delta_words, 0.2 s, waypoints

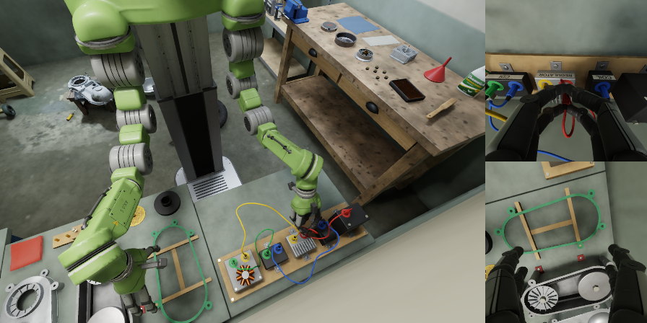R -235 670 63, 7 100 -5, 17 -6 -98, 126, tips 18 -74 147, 18 74 147, -18 74 147, -18 -74 147. L 238 737 232, 17 90 -39, 92 0 39, 0, tips 18 4 147, 18 -6 147, -18 -9 146, -18 8 147. Base. Camera 830, 2 83 56, 100 -3 0

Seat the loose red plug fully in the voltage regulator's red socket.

R right 0 L right 2 up 9 away 6 tipaway 1 cw 4t500480488i500530481m500527484r500472483 B500500500
